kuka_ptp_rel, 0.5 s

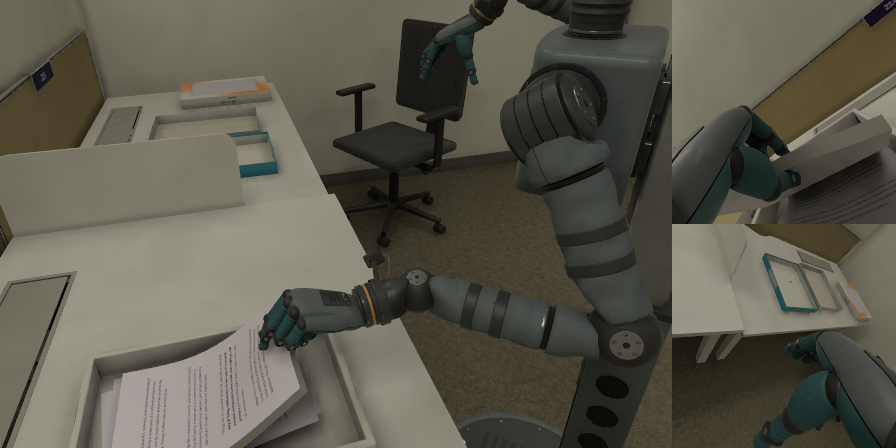R joints 113 90 -83 132 -95 85 -137, 358 -281 1078, 0 0 -100, 100 0 0, 96, tips 15 -12 123, 21 106 124, 4 106 125, -13 107 122, -28 104 102. L joints -36 12 16 125 -56 -41 77, 337 421 866, 49 51 -71, -50 -50 -71, 7, tips 15 -27 126, 17 -54 124, 6 -46 63, -10 -43 56, -22 -42 51. Torso joints 722. Camera -34 809 1369, 47 -72 -51, -85 -53 -3

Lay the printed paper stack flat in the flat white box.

R: PTP_REL {A1 -0.09, A2 -0.11, A3 -0.10, A4 -0.10, A5 -0.12, A6 -0.09, A7 0.02}
L: PTP_REL {A1 -0.02, A2 0.99, A3 -2.74, A4 -5.18, A5 7.53, A6 -1.68, A7 -2.05}
L: GRIP(0.0)
